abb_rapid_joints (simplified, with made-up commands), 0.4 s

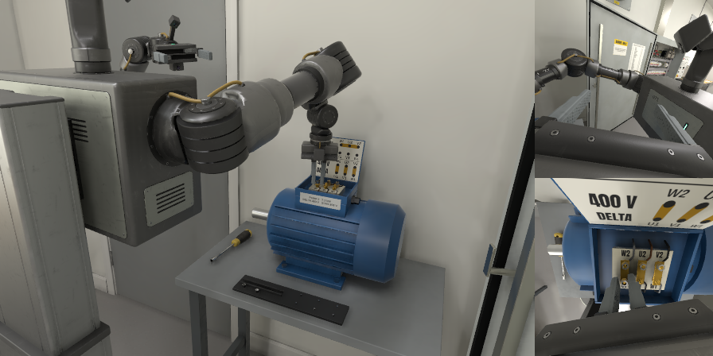R joints 107 12 -128 66 -64 29 -56, 648 -212 303, 0 0 -100, 35 -94 0, 15. L joints 72 29 -24 116 -58 44 -89, 370 61 673, -46 -89 -7, -88 46 -6, 110. Torso joints 779. Base. Camera -394 -632 701, 81 47 -33, 51 -86 2
T_ROB_R: MoveAbsJ [106.7,12.3,-128.3,65.8,-64.2,28.7,-55.9], v10, fine, tool0;
T_ROB_R: g_MoveTo 15.3;
T_ROB_L: MoveAbsJ [72.0,29.1,-23.8,115.7,-57.9,44.3,-88.7], v10, fine, tool0;
T_ROB_L: g_MoveTo 110.0;
Set_torso [779.2];
Set_base [0.0,0.0,0.0];

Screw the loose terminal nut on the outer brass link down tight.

T_ROB_R: MoveAbsJ [106.3,12.3,-127.7,65.4,-64.8,28.3,-75.3], v10, fine, tool0;
T_ROB_R: g_MoveTo 8.3;
T_ROB_L: MoveAbsJ [72.0,29.1,-23.9,115.6,-57.9,44.3,-88.8], v10, fine, tool0;
